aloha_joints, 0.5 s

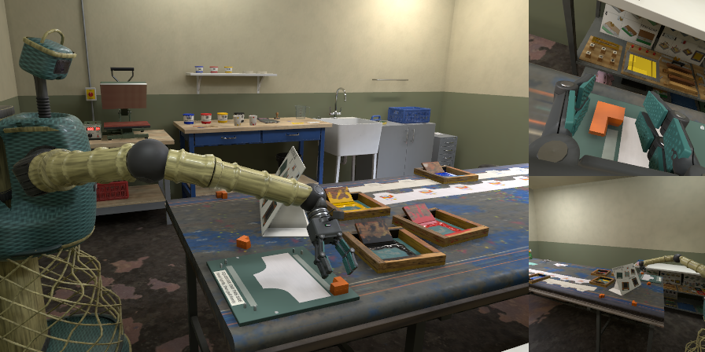R joints 110 46 45 61 65 78 102, 914 -751 82, 7 -78 -63, -99 -11 3, 66. Torso joints 508. Base. Camera 473 -1653 597, 24 94 -26, 97 -25 1
[1.924, 0.804, 0.779, 1.067, 1.141, 1.365, 1.787, 0.59, 0.508, 0.000, 0.000, 0.000]

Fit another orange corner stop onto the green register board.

[2.087, 0.917, 0.774, 1.459, 1.109, 1.531, 1.894, 0.65, 0.508, 0.000, 0.000, 0.000]
